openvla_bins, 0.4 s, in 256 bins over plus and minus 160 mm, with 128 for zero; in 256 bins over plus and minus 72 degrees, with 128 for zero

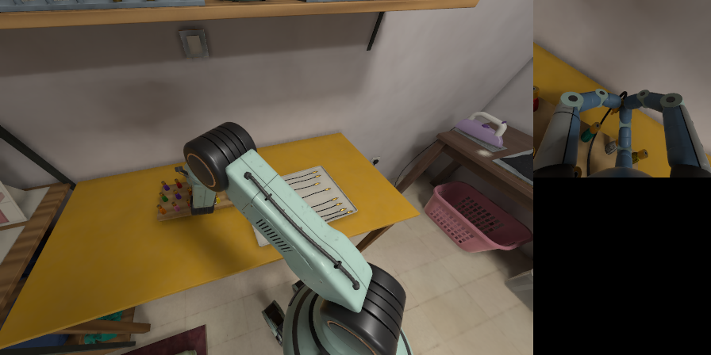R -310 -63 796, -34 -62 71, 93 -33 15, 4, tips 0 -10 132, 8 7 132, -4 8 131. Base. Head -34 49. Camera 713, 0 -66 -75

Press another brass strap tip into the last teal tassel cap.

127 143 145 133 123 129 0 128 128 128 127 127 128 128 128 128 128 128 128 128 128
